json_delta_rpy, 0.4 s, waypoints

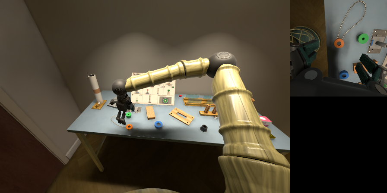R 620 14 133, 6 -5 -100, 85 -52 8, 112. Head -11 34. Camera 137 -18 609, 81 -16 -56, -19 -98 0

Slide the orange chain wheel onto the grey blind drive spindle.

{"arm": {"position": {"x": 5.2, "y": -11.7, "z": -10.9}, "rotation": {"roll": 2.9, "pitch": 3.0, "yaw": 2.6}}}
